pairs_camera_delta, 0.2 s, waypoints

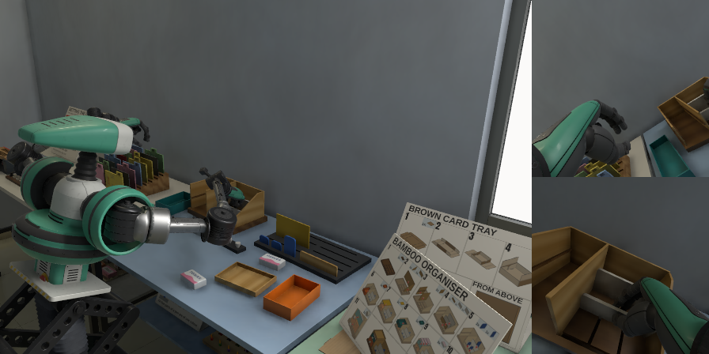R -148 129 1967, -14 81 57, 72 -31 62, 1, tips 15 38 124, 24 54 126, 6 54 126, -10 43 56, -22 42 51. L -491 -143 1911, 31 70 64, -59 67 -45, 19, tips 15 -30 125, 23 -63 126, 7 -64 125, -10 -41 65, -22 -39 60. Base. Camera 1605, 1 -94 -33

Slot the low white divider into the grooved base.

R: position x=+0 y=+0 z=+0 grip=+2 thumb thumb_x=+0 thumb_y=-1 thumb_z=+0 index index_x=+0 index_y=+1 index_z=+0 middle middle_x=+0 middle_y=+1 middle_z=+0 ring ring_x=+0 ring_y=-1 ring_z=+0 little little_x=+0 little_y=+0 little_z=+0 | L: position x=+0 y=+0 z=+0 grip=+1 thumb thumb_x=+0 thumb_y=+0 thumb_z=+0 index index_x=+0 index_y=+0 index_z=-1 middle middle_x=+0 middle_y=+0 middle_z=+0 ring ring_x=+0 ring_y=+0 ring_z=+0 little little_x=+0 little_y=+0 little_z=+0
